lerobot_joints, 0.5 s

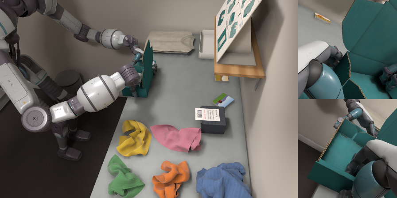R joints 67 33 -49 92 79 -75 -47, 697 -59 832, 0 0 -100, 5 100 0, 28, tips 22 36 152, 29 84 154, 6 85 154. L joints 30 34 -15 102 79 -40 24, 680 140 825, 2 -89 -46, -100 -2 -1, 119, tips 20 22 146, 30 -138 147, 7 -137 153. Torso joints 473. Base. Camera 1023 -957 1728, -19 68 -71, 98 21 -7
{"right_j1.pos": 67.5, "right_j2.pos": 32.7, "right_j3.pos": -48.7, "right_j4.pos": 92.5, "right_j5.pos": 78.8, "right_j6.pos": -74.6, "right_j7.pos": -46.7, "right_grip.pos": 24, "right_thumb_x.pos": 22.3, "right_thumb_y.pos": 35.7, "right_thumb_z.pos": 152.4, "right_index_x.pos": 29.4, "right_index_y.pos": 83.8, "right_index_z.pos": 153.7, "right_middle_x.pos": 6.0, "right_middle_y.pos": 85.1, "right_middle_z.pos": 153.9, "left_j1.pos": 29.5, "left_j2.pos": 34.3, "left_j3.pos": -15.4, "left_j4.pos": 102.2, "left_j5.pos": 79.5, "left_j6.pos": -40.0, "left_j7.pos": 24.2, "left_grip.pos": 100, "left_thumb_x.pos": 20.5, "left_thumb_y.pos": 22.5, "left_thumb_z.pos": 146.4, "left_index_x.pos": 30.2, "left_index_y.pos": -137.8, "left_index_z.pos": 147.1, "left_middle_x.pos": 6.8, "left_middle_y.pos": -137.4, "left_middle_z.pos": 152.7, "t1.pos": 472.7, "forward.pos": 0.0, "left.pos": 0.0, "turn_left.pos": 0.0}

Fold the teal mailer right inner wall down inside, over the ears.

{"right_j1.pos": 67.6, "right_j2.pos": 32.9, "right_j3.pos": -48.6, "right_j4.pos": 92.3, "right_j5.pos": 79.4, "right_j6.pos": -75.0, "right_j7.pos": -47.7, "right_grip.pos": 11, "right_thumb_x.pos": 22.4, "right_thumb_y.pos": 45.5, "right_thumb_z.pos": 150.5, "right_index_x.pos": 29.4, "right_index_y.pos": 77.2, "right_index_z.pos": 152.7, "right_middle_x.pos": 6.0, "right_middle_y.pos": 78.7, "right_middle_z.pos": 152.7, "left_j1.pos": 29.6, "left_j2.pos": 34.4, "left_j3.pos": -15.4, "left_j4.pos": 102.2, "left_j5.pos": 79.4, "left_j6.pos": -40.2, "left_j7.pos": 24.5, "left_grip.pos": 100, "left_thumb_x.pos": 18.1, "left_thumb_y.pos": 13.5, "left_thumb_z.pos": 148.9, "left_index_x.pos": 29.8, "left_index_y.pos": -129.3, "left_index_z.pos": 150.0, "left_middle_x.pos": 6.3, "left_middle_y.pos": -121.7, "left_middle_z.pos": 155.4, "t1.pos": 472.7, "forward.pos": 0.0, "left.pos": 0.1, "turn_left.pos": 0.0}
